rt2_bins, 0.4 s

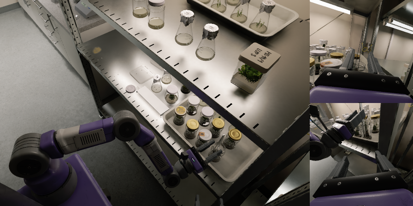R 451 -295 67, 71 64 -31, 67 -74 -1, 80. L 606 -173 139, 94 -20 29, -21 -98 0, 40. Camera 161 -309 952, 39 47 -79, 77 -64 1

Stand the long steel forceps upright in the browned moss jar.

0 128 128 128 128 128 128 38 109 133 129 128 128 128 147
